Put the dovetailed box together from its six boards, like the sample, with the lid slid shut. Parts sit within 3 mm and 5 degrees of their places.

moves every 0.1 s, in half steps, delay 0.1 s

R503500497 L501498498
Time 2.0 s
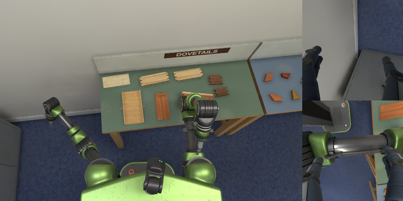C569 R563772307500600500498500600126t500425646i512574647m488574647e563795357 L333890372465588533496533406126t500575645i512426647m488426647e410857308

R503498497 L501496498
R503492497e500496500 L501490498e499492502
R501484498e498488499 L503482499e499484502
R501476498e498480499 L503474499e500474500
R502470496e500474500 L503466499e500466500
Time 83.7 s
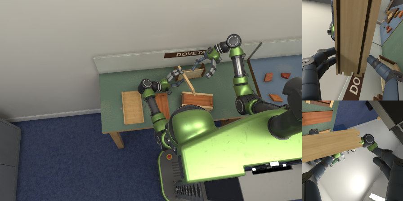C569 R577778402445535424558451435089t500446645i512552647m488552647e635774351 L555800405586471542539590480063t500539645i512458647m488459646e530785305

L532476470448494448500
L531478472449498450500
L531480472451500451500
L531480472450502448500
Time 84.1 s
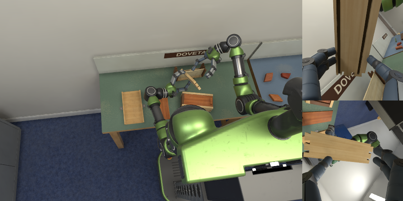C569 R577778402445535424558451435089t500446645i512552647m488552647e635774351 L560796401573462557566562457063t500539645i512458647m488459646e534786296

L532482470448504448500
L533482468447508445500
L533484468449512446500
L533488468450514444500
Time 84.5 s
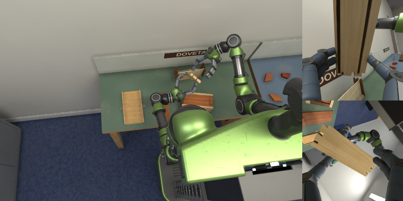C569 R577778402445535424558451435089t500446645i512552647m488552647e635774351 L565793397563461567578527443063t500539645i512458647m488459646e536786287

L532494470452516445500
L532502470455518446500
L531508474460520451500
L525510478469516461500
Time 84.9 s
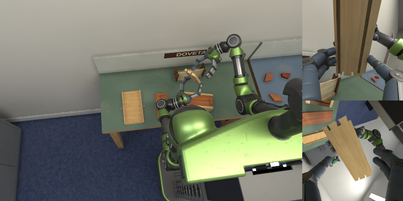C569 R577778402445535424558451435089t500446645i512552647m488552647e635774351 L571791392556463575574481435063t500539645i512458647m488459646e536786280

L518510484478512471500
hold
L504502495496504494500
hold
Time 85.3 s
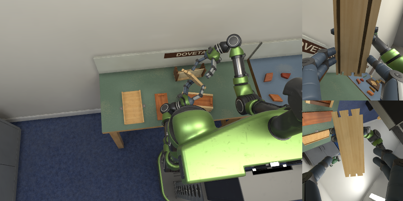C569 R577778402445535424558451435089t500446645i512552647m488552647e635774351 L575794388554465576559451436063t500539645i512458647m488459646e535786279

hold
hold
hold
R492504488503500499500
R483510478t500502500i500498500m500498500
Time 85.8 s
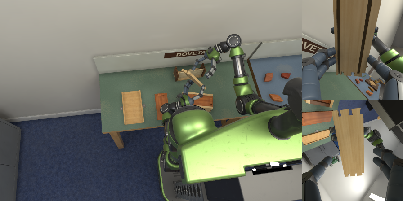C569 R577778402445535424558451435089t500446645i512552647m488552647e635774351 L575794388555465576558451435063t500539645i512458647m488459646e535786279

R475514466503502499500t500506500i500496500m500496500
R471516460t500502500i500498500m500498500
R473516460t500508500i500495500m500495500
R477514466t500504500i500497500m500497500
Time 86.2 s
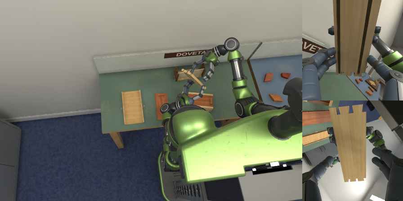C569 R573781397445537425557451434083t500450645i512550647m488550647e634776347 L575794388555465576558451435063t500539645i512458647m488459646e535786279

R486510477t500512500i500489500m500489500
R492504488t500511500i500489500m500489500
Rt500505500i500489500m500489500
Rt500506499i500498499m500498499
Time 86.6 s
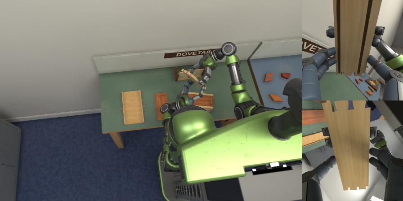C569 R570783393445537425557451434067t500458646i512542647m488542647e634778343 L575793388555465576558451435063t500539645i512458647m488459646e535786279

Rt500519496i500488498m500488498
Rt500532491i500479496m500479496
Rt500534490i500475495m500475495
Rt500535489i500471494m500471494
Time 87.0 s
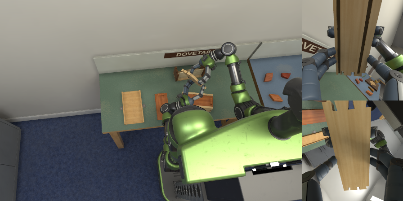C569 R570783393445537425557451434064t500460645i512541646m488541646e634778343 L575793388555464576558451435063t500539645i512458647m488459646e535786279

Rt500535490
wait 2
R502498496 Lt500474494i500522496m500524496
R502498496501500498500 Lt500491499i500508499m500508499
Lt500501500i500499500m500499500
Lt500502500i500498500m500498500
Lt500502500i500496500m500496500
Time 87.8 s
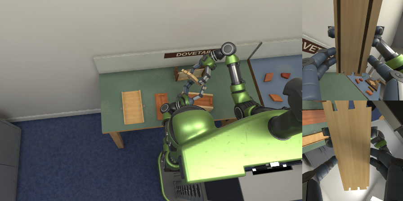C569 R570783393445537425557451434063t500461644i512541646m488541646e634778343 L575793388555464576558451435065t500541645i512458646m488458646e535786279

Lt500503500i500496500m500496500
Lt500510500i500492500m500492500
Lt500511500i500495500m500495500
Lt500506501
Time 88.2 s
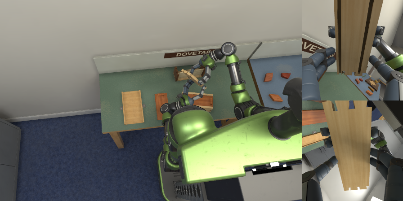C569 R570783393445537425557451434063t500461644i512541646m488541646e634778343 L575793388555465576558451435075t500546645i512453647m488453647e535786279

hold
hold
L500500496t500499500
R501500498 L498500495
R502502501 L492504483
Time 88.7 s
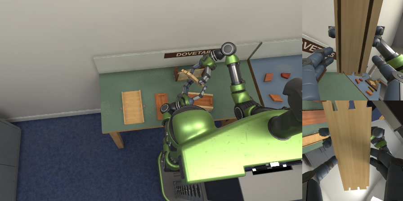C569 R570783393445537425557451434063t500461644i512541646m488541646e634778343 L575794388555465576558451435084t500552646i512450647m488451647e535786279

R502506505504500495500 L483510473
R503516523514502487500 L473518462503498503500
R505528539526504479500 L466522462508494508500t500504500i500496500m500495500
R507540555536506472500 L461526475518488519500t500512500i500487500m500487500
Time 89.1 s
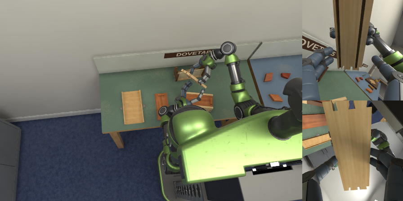C569 R570785395447543427554451431063t500461644i512541646m488541646e633778344 L571796384555465576559452435083t500551646i512450647m488450647e536785276

R508548564541508465500 L461528494529482530500t500515500i500484500m500484500
R509554571544508462500 L460530513539480541500
R507558575548508459500 L461528525544478545500
R509560576548508457500 L460528529549480549500
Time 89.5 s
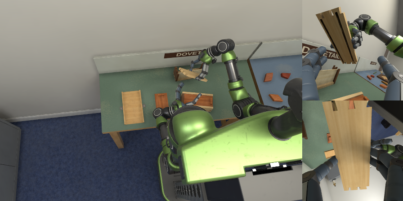C569 R572795408456570444541460418063t500461644i512541646m488541646e631776347 L564801383554461575573477436113t500566646i512435647m488435647e538785278

R507562575548508457500 L462528529549482549500t500501500
R507560575550508458500 L462528529551484550500
R507562575550508458500 L462528529551486550500
R508562573550508458500 L460528529552490550500
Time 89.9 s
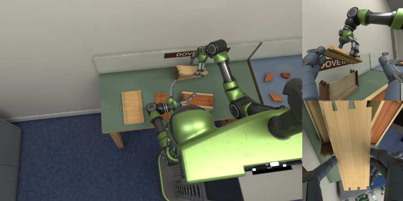C569 R574807422475592470529477407063t500461644i512541646m488541646e627775347 L557806389558455568580520444116t500567646i512434647m488434647e536786288

R507562570547508461500 L460526529552494550500
R505560554537506468500 L459526530552498550500
R503556538526504479500 L461526531552502550500
R503546519515502489500 L461526531552506550500
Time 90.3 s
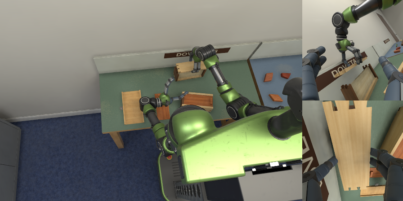C569 R575817434495600493522494403063t500461644i512541646m488541646e623775345 L551811393568454556572555458116t500567646i512434647m488434647e531786300

R503532508 L461524531552508550500
R503518499503502499500 L461524531552512550500
L462522529551514550500
L463522530549518549500
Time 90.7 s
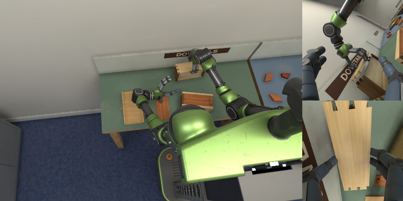C569 R576824437500600500520500402063t500461644i512541646m488541646e622775345 L543817400586463536545587482116t500567646i512434647m488434647e524783312

L464522528545520547500
L463522530544524549500
L463522530542526550500
L463520532542530550500
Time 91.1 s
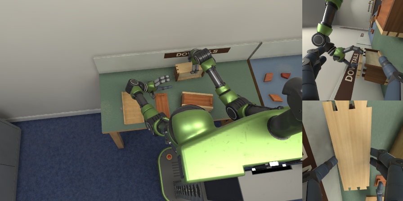C569 R575824437500600500520500402063t500461644i512541646m488541646e622775344 L536822405597483516516599505116t500567646i512434647m488434647e517779324

L463520532540534549500
L465520531537538551500
L465520531535540550500
L468520530532540548500
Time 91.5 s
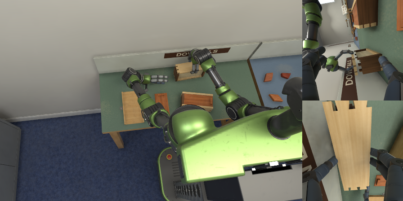C569 R575824437500600500520500402063t500461644i512541646m488541646e622775344 L530826410600508496493596526116t500567646i512434647m488434647e513773335

L468518530528540547500
L475516522521534537500
L483510515514524528500
L493504506509512515500
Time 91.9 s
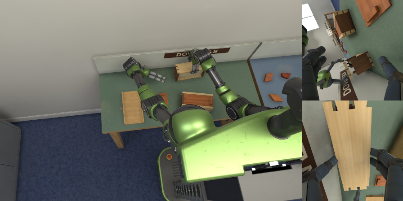C569 R575824437500600500520500402063t500461644i512541646m488541646e622775344 L523831415589539476476584548116t500567646i512434647m488434647e511767344

L499500502
hold
hold
hold
hold
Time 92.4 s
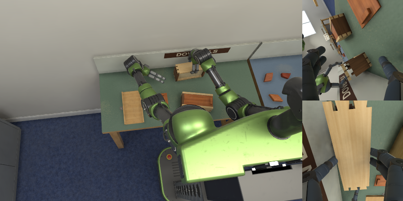C569 R575824437500600500520500402063t500461644i512541646m488541646e622775344 L522832416586544474474582551116t500567646i512434647m488434647e512766345

hold
R503496499 L503496497
hold
R503496499
L503498497
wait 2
R503502499
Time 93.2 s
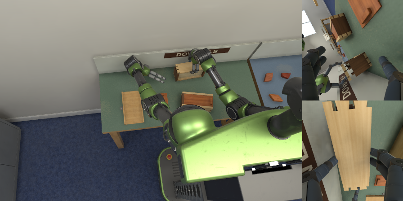C569 R576824437500600500520500402063t500461644i512541646m488541646e622775344 L523831416586544474474582551116t500567646i512434647m488434647e512766345

R503506499
R503508499499500502500
R503506499
R503504499
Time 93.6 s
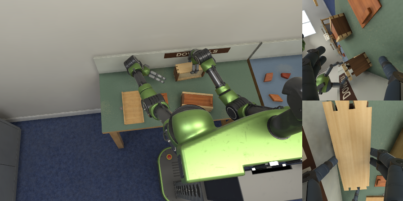C569 R576825437499600499520500402063t500461644i512541646m488541646e622775345 L523831416586544474474582551116t500567646i512434647m488434647e512766345

hold
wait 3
R503500497
R503504497
R503508497
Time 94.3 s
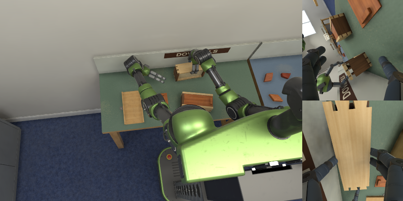C569 R576826437499600499520499402063t500461644i512541646m488541646e622775345 L523831416586544474474582551116t500567646i512434647m488434647e512766345

R501510498
R501510498
R501512498
R503510499
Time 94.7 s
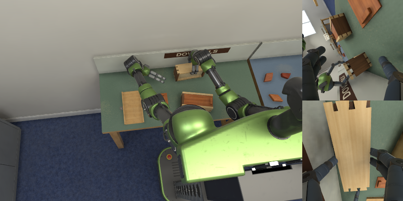C569 R576828437499600499520499402063t500461644i512541646m488541646e623775344 L523831416586544474474582551116t500567646i512434647m488434647e512766345

R503508499
hold
hold
hold
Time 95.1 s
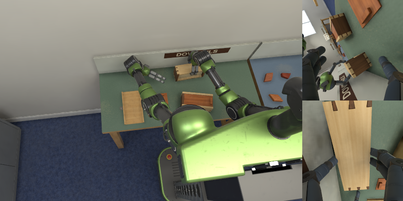C569 R576830437499600499520499402063t500461644i512541646m488541646e623775344 L523831416586544474474582551116t500567646i512434647m488434647e512766345

R493498495502498501500
R486498492502496501500
R468500484500492500500
R455500479500488500500
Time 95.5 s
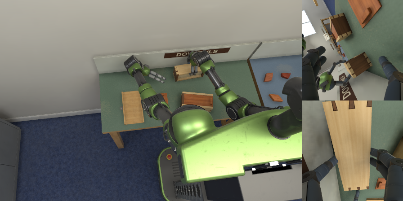C569 R575829437499600500521500402063t500461644i512541646m488541646e622775344 L523831416586544474474582551116t500567646i512434647m488434647e512766345

R444500474500484500500
R440500472500484500500
R438500472500484500500
R438500472499484502500
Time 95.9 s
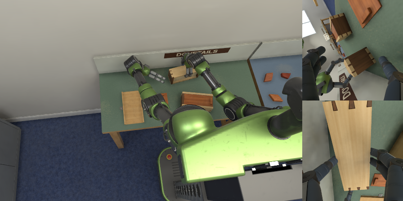C569 R564829433499600499530500405063t500461644i512541646m488541646e619774344 L523831416586544474474582551116t500567646i512434647m488434647e512766345

R438500472499484502500 L491498496
R440500472501484503500 L476498494
R447498471506484502500 L450496494
R457498469511486505500 L435496494499502502500
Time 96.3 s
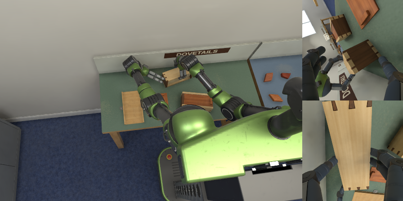C569 R554829429499600499539500408063t500461644i512541646m488541646e615773344 L521831415586544474474582551116t500567646i512434647m488434647e511766345

R477496466519492510500 L448496500
R496494464527496514500 L483496504
R515494461533498518500 L533496510
R522496457539500521500 L571496513
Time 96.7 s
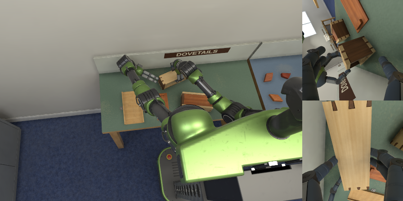C569 R548829423493599511544513411063t500461644i512541646m488541646e617776337 L512831416586544473474582551116t500567646i512434647m488434647e506761349

R525498456541500522500 L578498511
R524502458541500522500 L561498509
R523504462540500519500 L535498504
R520506463538500518500t500534491
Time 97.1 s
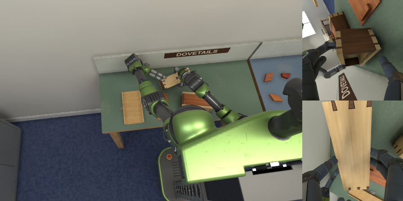C569 R552828416481592535541539418063t500461644i512541646m488541646e629784322 L524831418585545473474582551116t500567646i512434647m488434647e512764348

R515506469531500515500
R511506479521500511500
R507502490
R504502495505500504500
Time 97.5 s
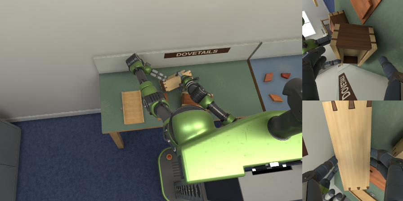C569 R554829411474583549537556426063t500461644i512541646m488541646e638786312 L525831418585544473474582551116t500567646i512434647m488434647e513764348

R503500499
hold
hold
L514504497499500497500
R504500502 L526510494497502497500
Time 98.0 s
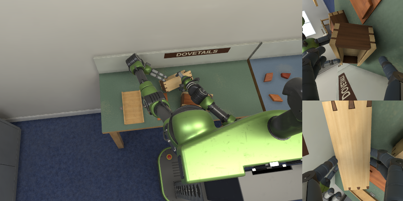C569 R554829411473582550537557426063t500461644i512541646m488541646e639786311 L525831418585544473474582551116t500567646i512434647m488434647e512764348

L541518491
L549522488496502498500t500497500i500503500m500503500
R504500500 L550522484t500492501i500506501m500506501
L545518486t500497500i500503500m500503500
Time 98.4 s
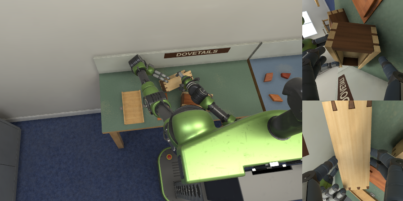C569 R554829411473582550537557426063t500461644i512541646m488541646e639786311 L531834417586542471476583550115t500567646i512435647m488435647e515765348

L531512489t500491500i500509500m500509500
L518506493t500490499i500510499m500511499
L508502497t500490500i500510500m500510500
R500498500 Lt500493501i500506501m500506501
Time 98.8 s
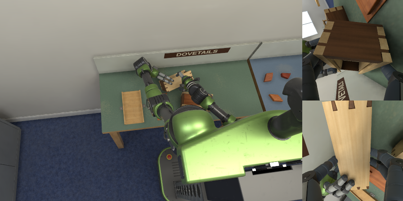C569 R555829411473582550537557426063t500461644i512541646m488541646e639786311 L537837415586542471476584549097t500557646i512443647m488442647e518767346

Lt500481501i500516502m500516502
Lt500467498i500527501m500527501
Li500528501m500528501
Lt500464495i500532498m500533498
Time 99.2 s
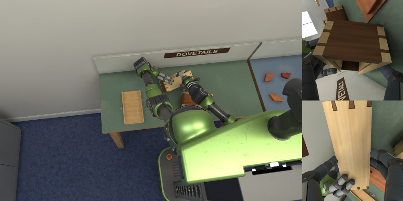C569 R555829411473582550537557426063t500461644i512541646m488541646e639786311 L537837415586542471476584549093t500554646i512443647m488443647e518767346

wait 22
Lm500532499
hold
hold
hold
hold
hold
hold
hold
hold
hold
hold
hold
hold
hold
hold
hold
hold
hold
Rt500526495i500478496m500478496
Rt500509499i500492499m500492499
Rt500499500i500501500m500501500
Rt500498500i500502500m500502500
Rt500497500i500503500m500503500
Rt500496500i500503500m500503500
Rt500490500i500508500m500508500
Ri500506500m500506500
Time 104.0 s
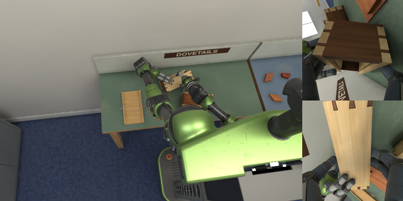C569 R555829411473582550537557427071t500457645i512545646m488545646e639786311 L537837415586542471476584549093t500554645i512444647m488444647e518767346

Rt500494501i500503500m500503500
hold
R503498497
R506490492
R508480486
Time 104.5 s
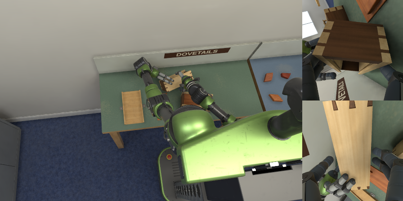C569 R555829411473582550536557427085t500449646i512550646m488550646e639786311 L537837415586542471476584549093t500554645i512444647m488444647e518767346

R513460475
R521446466 L503498497502498501500
R530436460 L507498499507500503500
R542440463 L513498501515500506500
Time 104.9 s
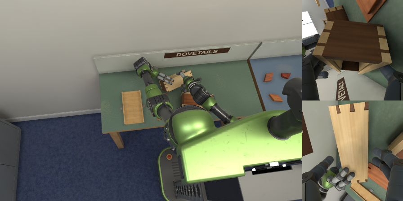C569 R557823408473582550536557427085t500449646i512550646m488550646e642786308 L537837415586542471476584550093t500554645i512444647m488444647e518767346

R558452475 L524496504525502513500
R572470489 L533496505533504518500
R568486498 L539498506543504522500
R551494502 L540498504545504521500m500532498
